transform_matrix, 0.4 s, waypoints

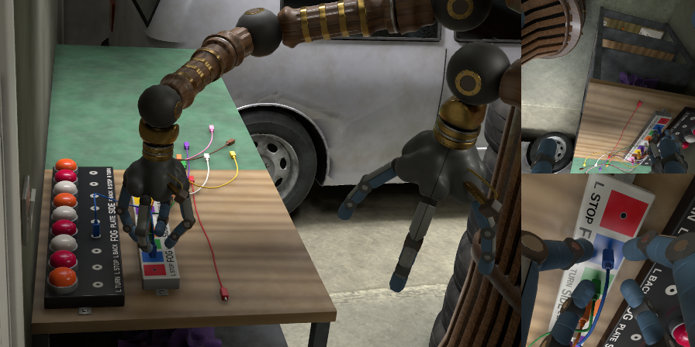R 736 -79 76, 0 -1 -100, 90 -43 1, 47, tips 0 -33 179, 33 0 179, 0 33 179, -34 0 179. L 394 368 322, 5 -20 -98, 53 83 -15, 195, tips 0 110 179, 110 0 179, 0 -110 179, -110 0 179. Base. Camera 892 1336 885, -23 -88 -42, -97 21 10
right matrix: 0.428 0.904 0.003 0.736 0.904 -0.428 -0.006 -0.079 -0.004 0.005 -1.000 0.076; gripper: 0.047; thumb: 0.000 -0.033 0.179; index: 0.033 0.000 0.179; middle: 0.000 0.033 0.179; ring: -0.034 0.000 0.179
left matrix: -0.846 0.531 0.047 0.394 0.512 0.835 -0.203 0.368 -0.147 -0.147 -0.978 0.322; gripper: 0.195; thumb: 0.000 0.110 0.179; index: 0.110 0.000 0.179; middle: 0.000 -0.110 0.179; ring: -0.110 0.000 0.179
base: 0.000 0.000 0.000

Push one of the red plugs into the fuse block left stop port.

right matrix: 0.436 0.900 -0.007 0.736 0.900 -0.436 0.016 -0.080 0.011 -0.013 -1.000 0.080; gripper: 0.048; thumb: 0.000 -0.034 0.179; middle: 0.000 0.034 0.179; ring: -0.034 0.000 0.178
left matrix: -0.846 0.531 0.047 0.395 0.512 0.835 -0.202 0.368 -0.147 -0.147 -0.978 0.322
